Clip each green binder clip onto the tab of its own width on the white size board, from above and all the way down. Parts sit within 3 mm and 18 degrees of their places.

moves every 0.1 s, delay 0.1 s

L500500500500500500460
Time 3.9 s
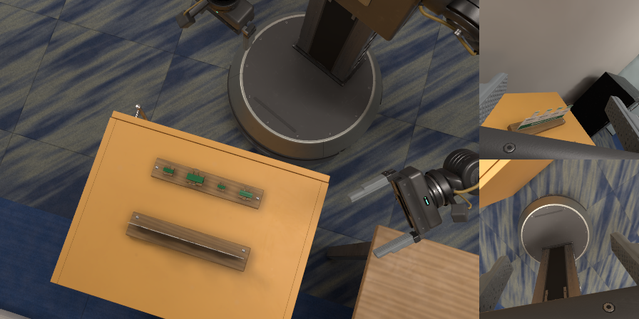C578 R496754370500600500425500566110e476626383 L558740268411507455456461581110e664765332

L496501502500501499460
L490504504499503498460
L478508509498506496460
L467513513497508493461
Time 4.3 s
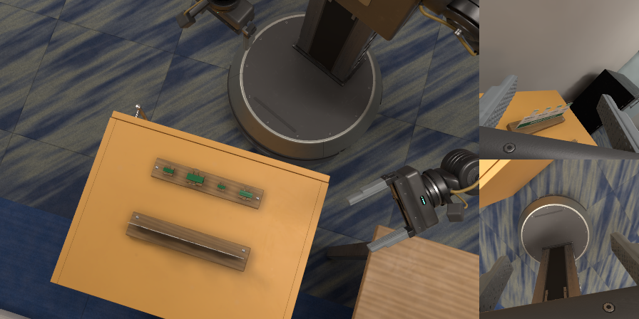C578 R496754370500600500425500566110e476626383 L556741269410508457458462582083e663765331

L457517517496511491500
L451520520495513489500
L450522521495514489500
L449524522495514488500
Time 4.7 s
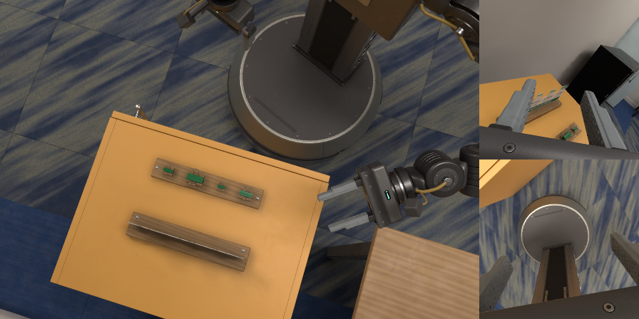C578 R496754370500600500425500566110e476626383 L540747276406517470466471590051e655767320

L450526521495514488500
L450527521495514488500
L452528520495514488500
L452529520495514489500
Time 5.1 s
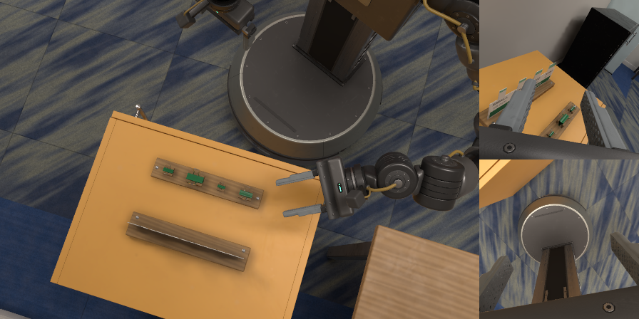C578 R496754370500600500425500566110e476626383 L520757284406529485480482596051e640770307

L453531520495514489500
L454533520496514488500
L456535519495514488500e447503487
L458537518495514488500e448503492
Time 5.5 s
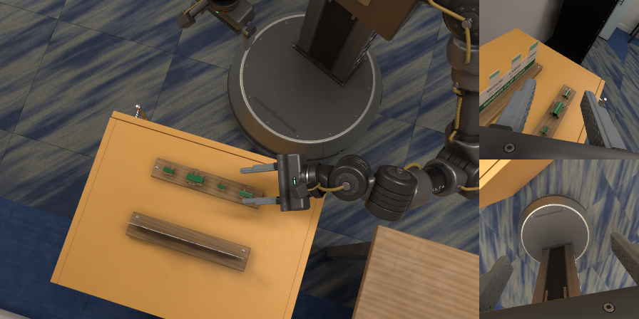C578 R496754370500600500425500566110e476626383 L503769291410543500496490599051e620772299

L460540518495514488500
L463542516495514488500
L466545515495514488500
L470547513495513489500
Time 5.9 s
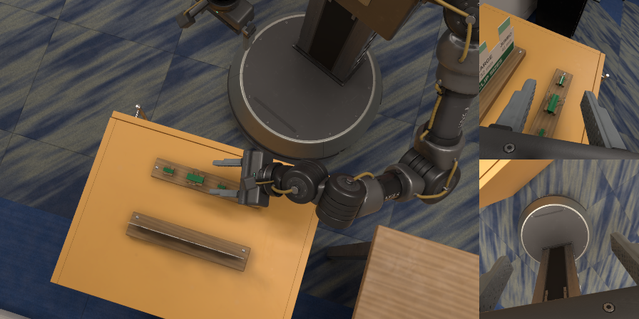C578 R496754370500600500425500566110e476626383 L487785298418556513513497599051e601772297

L476546511496512490500
L482542508496510491500
L488533505497507494500
L493523504
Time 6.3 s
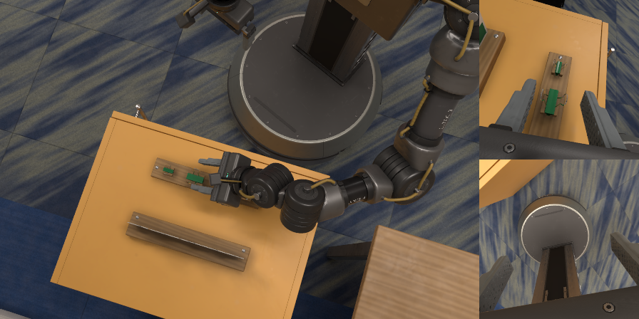C578 R496754370500600500425500566110e476626383 L478802302429567521529500596051e588771297

L497513502
hold
L500501500
hold
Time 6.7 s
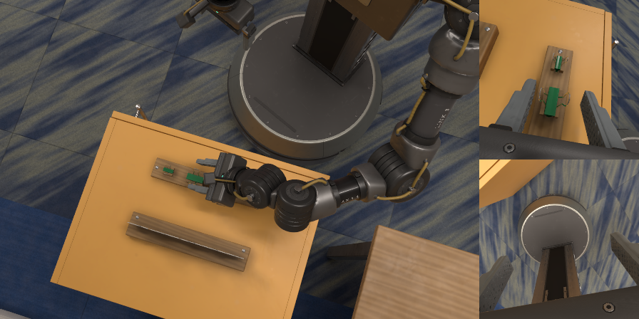C578 R496754370500600500425500566110e476626383 L477807303430568522530500595051e585771298

hold
L498503500
L496506501
L494512502e494504507
L493516502e493505509
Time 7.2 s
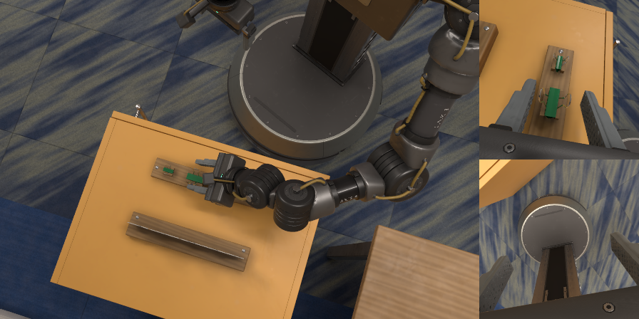C578 R496754370500600500425500566110e476627383 L476808303430568522530500595051e585772298

L495517501
L497515501
L499511500
L499508500
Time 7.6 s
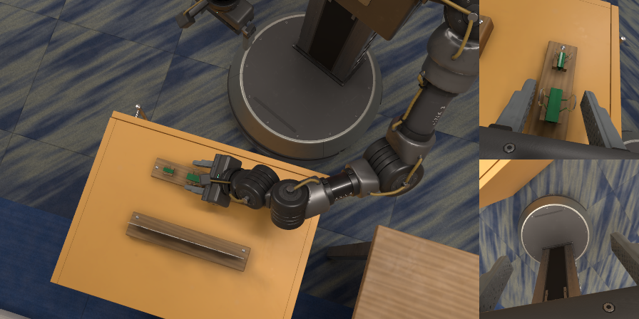C578 R496754370500600500425500566110e476626383 L474814303430568522530500595051e583773301

hold
hold
hold
L501500500500500499483
hold
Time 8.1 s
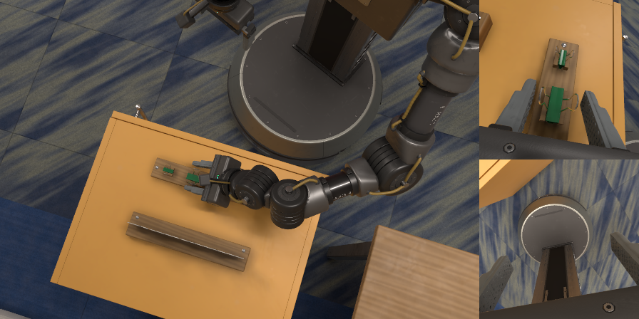C578 R496754370500600500425500566110e476626383 L474816303430568522530500595051e583773302

hold
hold
hold
hold
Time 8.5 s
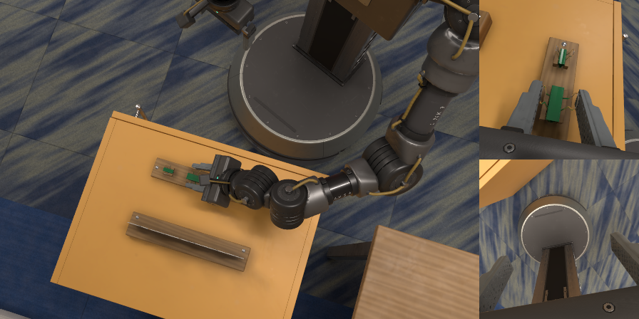C578 R496754370500600500425500566110e476626383 L474816303431569522530500595038e583773302

L500499501500500500495
L500495500
L499490500
L497481498
L494474497
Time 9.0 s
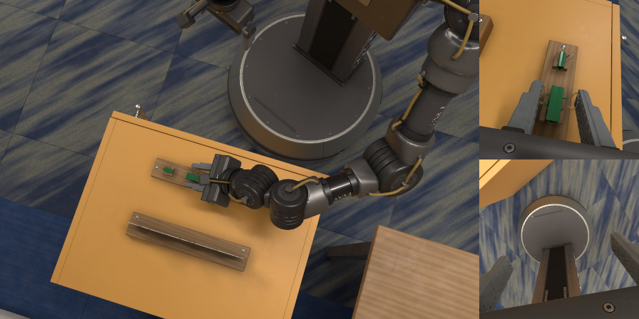C578 R496754370500600500425500566110e476626383 L474814303430568522530500595038e583773301

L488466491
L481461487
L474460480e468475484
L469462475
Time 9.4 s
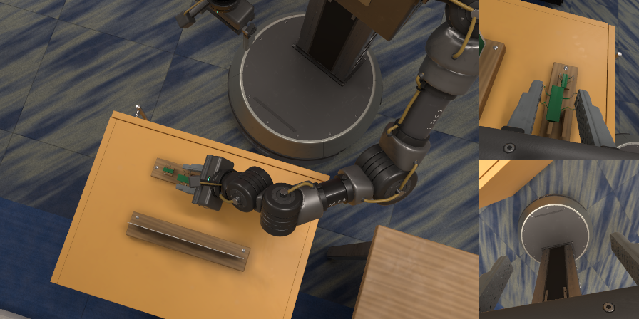C578 R496754370500600500425500566110e476626383 L469801300430568522530500595038e578768296

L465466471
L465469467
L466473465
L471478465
